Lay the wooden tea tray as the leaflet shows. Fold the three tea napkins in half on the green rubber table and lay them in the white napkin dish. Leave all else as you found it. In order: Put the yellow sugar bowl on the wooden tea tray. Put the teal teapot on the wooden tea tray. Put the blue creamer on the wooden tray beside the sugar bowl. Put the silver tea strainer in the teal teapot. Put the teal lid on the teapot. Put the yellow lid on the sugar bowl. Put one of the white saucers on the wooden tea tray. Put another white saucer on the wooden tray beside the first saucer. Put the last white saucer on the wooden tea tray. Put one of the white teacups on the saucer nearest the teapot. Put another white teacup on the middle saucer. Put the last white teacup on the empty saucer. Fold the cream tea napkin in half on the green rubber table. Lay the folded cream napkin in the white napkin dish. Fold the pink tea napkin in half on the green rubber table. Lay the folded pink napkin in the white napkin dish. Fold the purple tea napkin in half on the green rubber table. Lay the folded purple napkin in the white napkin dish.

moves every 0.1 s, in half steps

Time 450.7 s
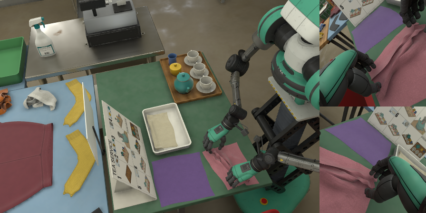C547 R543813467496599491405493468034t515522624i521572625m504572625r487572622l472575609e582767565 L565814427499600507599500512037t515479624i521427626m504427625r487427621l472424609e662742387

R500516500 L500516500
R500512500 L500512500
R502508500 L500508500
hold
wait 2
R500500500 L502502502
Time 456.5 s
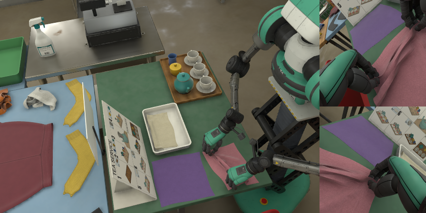C547 R540817466495599491406492468000t516543621i521556625m504556624r487554622l472556609e582768562 L561819427498600507599501512001t515469624i521454624m504452624r487453622l473451610e660747390

Lt501480493m500505498
Rm500497499r500499500l500499500
hold
R498504502t501510496 L500502500t501480494i497508496
R498500502 L500498500t501481494
R497494503 L500492500
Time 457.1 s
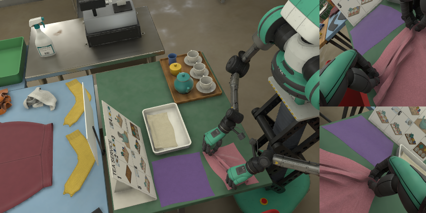C547 R540817466495600491406493468000t516544621i521557625m504556624r487553622l472555609e582768563 L561818427498600507599501512000t515467624i521453624m504453624r487453622l473451610e660747390

R497488505t501509497 L500486500m500505498
R499482506 L500482500
R499482506 L500482502
R499482506 L500482502
R499482506 L500482500m501504498
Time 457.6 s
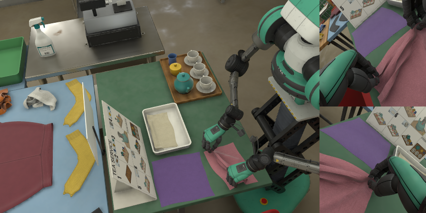C547 R539813467495599491406493468000t516544622i521557625m504556624r487553622l472555609e582767564 L560814427498600507599501513000t515467624i520452625m503453625r487453622l473451610e660745389

R499484506 L500482500
R499484504i500492497 L500484502
R499482504 L500484502
R499482506 L500484502
R497486505 L500486500
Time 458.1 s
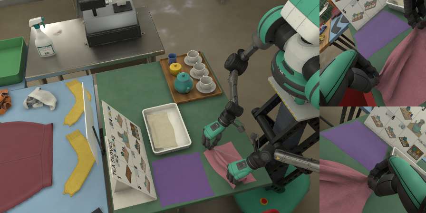C547 R539808469495599491406493468000t516544622i522557625m504556624r487553622l472555609e581766565 L560809427498600507599501512000t515467624i520452625m504453625r487453622l473451610e659743388

R497492503 L500490500
L500494500
R500498500r500499500
hold
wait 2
R500494502 L500494502
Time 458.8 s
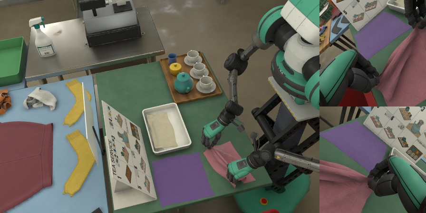C547 R539807469495599491406493468000t516544622i522557625m504556624r487552622l472555609e581766566 L560808427498600507599501512000t515467624i520452625m504453625r487453622l473451610e659743387

R499488504 L499488504
R499482506 L497480505
R499480506 L496474507
R499478506 L496472507
R496476507 L496474507
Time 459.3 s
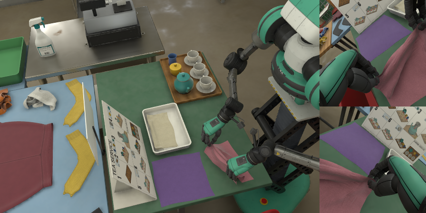C547 R539803470495599491406493468000t516544622i522557625m504556624r487552622l472555609e580766567 L559803429498600507599501512000t515467624i520452625m504453625r487453622l473451610e658742386

R496476507 L496474509
R498476508e490492508 L496472509
R498478510e490492510 L494474509
R496478509e492494508 L493474511
R496480509500500500500 L493474511
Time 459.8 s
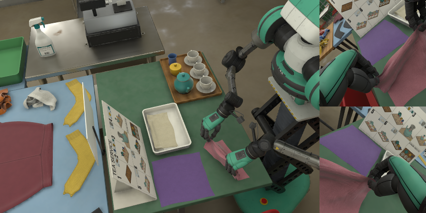C547 R538796473495599491406493468000t516544622i522557625m504556624r487552622l472555609e578764569 L558796431498600507599501512000t515467624i520452625m504453625r487453622l473451610e656742386

R495480511 L493476511
R495480513 L493476513
R495480513 L493476513
R495482513 L491478514
R493484515 L488480516
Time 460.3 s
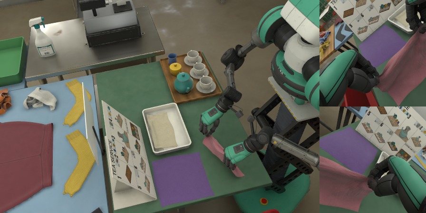C547 R536791476495599491406493468000t516544622i522557625m504556624r487552622l472555609e577763571 L556789435498600507599501512000t515467624i520452625m504453625r487453622l473451610e653744387

R492484517 L488480516
R494484517 L488478516
R494486517 L490478516
R492486519 L490480518
R492486519 L488482516
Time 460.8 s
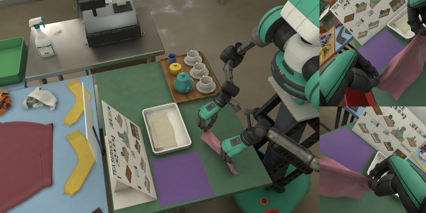C547 R534787481495599491406492468000t516544622i522557625m504556624r487552622l472555609e576761575 L553784439499600507599501512000t515467624i520452625m504453625r487453622l473451610e647748390

R494486519 L486480515
R494486519 L488480518
R492488519 L488480518
R491488521 L488480518500498502500
R492486519 L488482518
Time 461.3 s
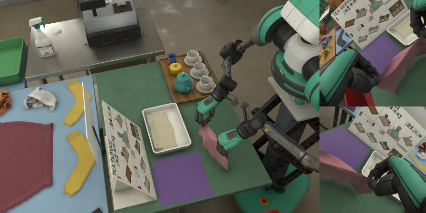C547 R532784486495599491406493468000t516544622i522557625m504556624r487552622l472555609e576759580 L549778444498600507599501513000t515467624i520452625m504453625r487453622l473451610e640752393

R494486519 L488482518500500500500
R491486521 L488480516
R492486519e496486519 L488480516
R492488519 L488482516
R494490515 L491484514
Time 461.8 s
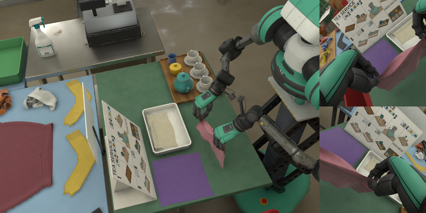C547 R530780491495599491406492468000t516544622i522557625m504556624r487552622l472555609e575756584 L546774448498600507599501513000t515467624i520452625m504453625r487453622l473451610e633755396

R495492511 L493488511
hold
hold
hold
hold
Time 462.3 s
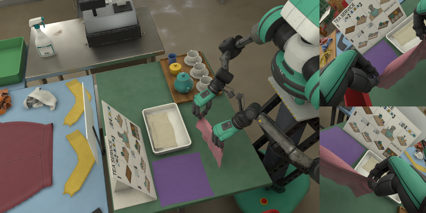C547 R529779492495599491406493468000t516544622i522557625m504556624r487552622l472555609e575755585 L545772450498600507599501513000t515467624i520452625m504453625r487453622l473451610e631755397

hold
hold
hold
hold
hold
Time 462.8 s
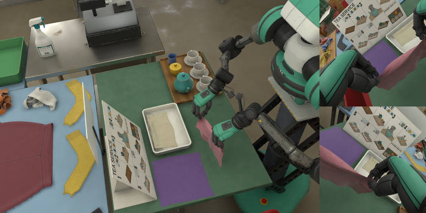C547 R529779492495599491406493468000t516544622i522557625m504556624r487552622l472555609e575755585 L545772450498600507599501512000t515467624i520452625m504453625r487453622l473451610e631755397

hold
hold
hold
hold
hold
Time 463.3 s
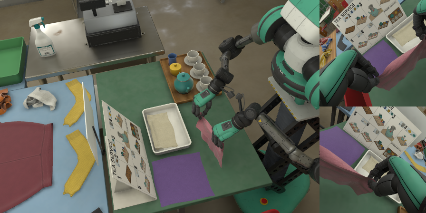C547 R529779492495599491406493468000t516544622i522557625m504556624r487552622l472555609e575755585 L545772450498600507599501512000t515467624i520452625m504453625r487453622l473451610e631755397

hold
hold
hold
hold
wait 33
R499498506 L496500507
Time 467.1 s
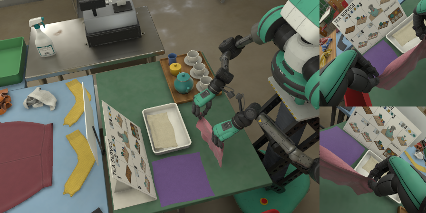C547 R529779492495599491406493468000t516544622i522557625m504556624r487552622l472555609e575755585 L545772450498600507599501513000t515467624i520452625m504453625r487453622l473451610e631755397

R495498513 L493498515
R489496520 L489498522
R486496525 L486500525
R485496527 L483500529
R485496527 L485498529
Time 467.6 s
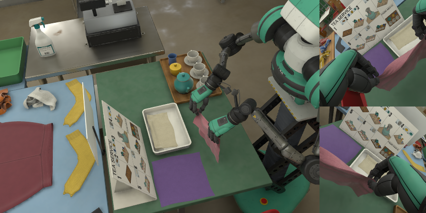C547 R527778498495599491406493468000t516544622i522557625m504556624r487552622l472555609e576753590 L542772456498600507599501512000t515467624i520452625m504453625r487453622l473451610e625757402

R486496525 L483498529
R487496528 L485500529
R487496528 L483500529
R486496525 L485500529
R485496527 L485498529
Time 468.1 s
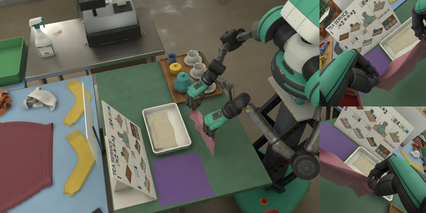C547 R522777506495599491406493468000t516544622i522557625m504556624r487552622l472555609e578750596 L537772465498600507599501512000t515467624i520452625m504453625r487453622l473451610e617759408

R487498528 L485500529500498500500
R487498528 L485500529
R488500526500498498500 L487500530500498500500
R487500528 L487500530
R487500528503498497500 L485502529500498500500
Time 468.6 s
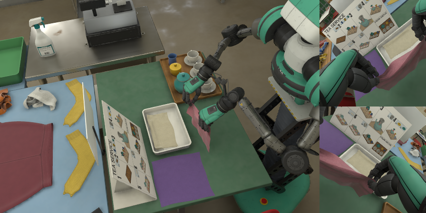C547 R519777514496600491406494467000t516544622i522557625m504556624r487552622l472555609e580747602 L533772473499600507599501514000t515467624i520452625m504453625r487453622l473451610e611760415

R489502528503498497500 L485502529500496500500e475496521
R487502528503498497500 L487502530498496500500
R490502526501496496500 L487502528
R490502526500496498500 L490504526500498500500
R492504527502498498500 L493508523
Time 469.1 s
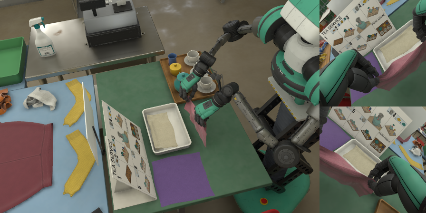C547 R516778521500600493407497464000t516544622i522557625m504556624r487552622l472555609e582743606 L529773480499600506599500517000t515467624i520452625m504453625r487453622l473451610e605760421

R492506525503498497500e503482515 L496514519500498500500
R495510521 L500518516
R498512518500498498500 L506522512
R501516513 L510526509
R506520512 L515526507
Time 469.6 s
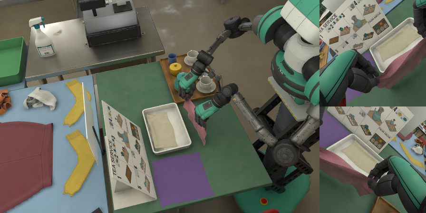C547 R516781526502600494407500462000t516544622i522557625m504556624r487552622l472555609e583740610 L530779484499600506598500517000t515467624i520452625m504453625r487453622l473451610e606762424

R510524509 L518524504
R513524505 L519526504
R515524506 L519526504
R515522506 L519524504
R510512502 L512514503
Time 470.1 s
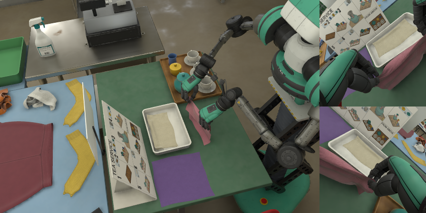C547 R519787528502600495407499462000t516544622i522557625m504556624r487552622l472555609e587739612 L535785485499600506598500518000t515467624i520452625m504453625r487453622l473451610e611765423

L504504501
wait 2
R500500500
hold
L502500500
R506508501 L508508502
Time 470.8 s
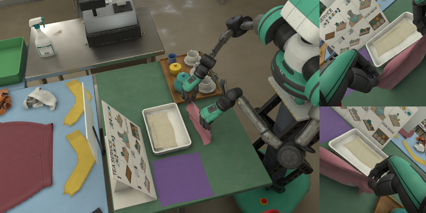C547 R519788528502600495407500462000t516544622i522557625m504556624r487552622l472555609e587740612 L536786486499600506598500518000t515467624i520452625m504453625r487453622l473451610e611765423

R514518503 L516518504
R519522504 L519524504
R521522505 L521526505
R519522504 L523526505
R519522504 L523524505
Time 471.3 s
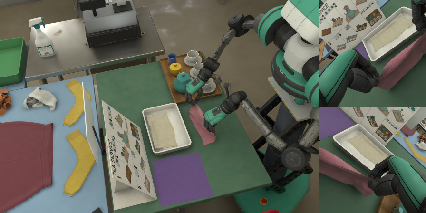C547 R524794529502600495407500462000t516544622i522557625m504556624r487552622l472555609e590739614 L542793487499600506598500517000t515467624i520452625m504453625r487453622l473451610e616767422

R519522504 L521524505
R519522504 L521522505
R519520504 L523522505
R523520505 L523522505e512502492
R523518505 L525522506
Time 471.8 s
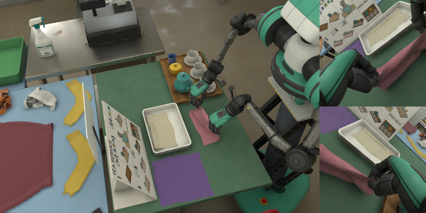C547 R530800530502600495407499462000t516544622i522557625m504556624r487552622l472555609e593739616 L548799488499600505598500518000t515467624i520452625m504453625r487453622l473451610e620768421

R523518505 L525520506
R523518505 L525520506
R523518505 L525520506
R525518506 L525520506
R525518506 L525520506
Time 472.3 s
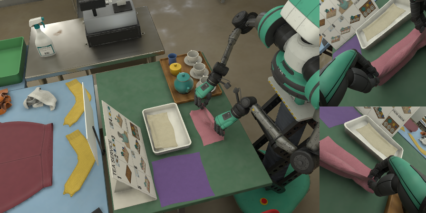C547 R536805532502600495407499462000t516544622i522557625m504556624r487552622l472555609e596738618 L555805490499600506598500518000t515467624i520452625m504453625r487453622l473451610e625770420

R523516505 L525522506
R523516505 L525520506
R523518505 L527520506
R525518506 L525520506
R525516506 L525520506
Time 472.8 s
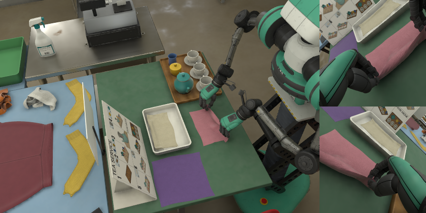C547 R543810533502600495407499462000t516544622i522557625m504556624r487552622l472555609e599737619 L562811492499600505598500518000t515467624i520452625m504453625r487453622l473451610e630771419

R523516505 L527518506
R523516505 L527518506
R525516506 L525520506
R521514505 L521516505
R516510504 L518512504e505498497
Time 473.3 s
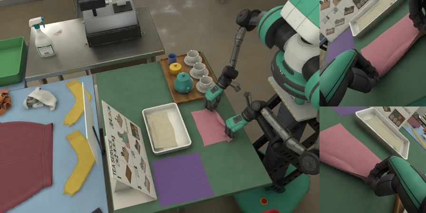C547 R549814535501600494407499462000t516544622i522557625m504556624r487552622l472555609e602736621 L568815493499600506598500518000t515467624i520452625m504453625r487453622l473451610e635772419

R508506502
hold
L500500500
hold
hold
R500500500503500497500 L500500500501500496500
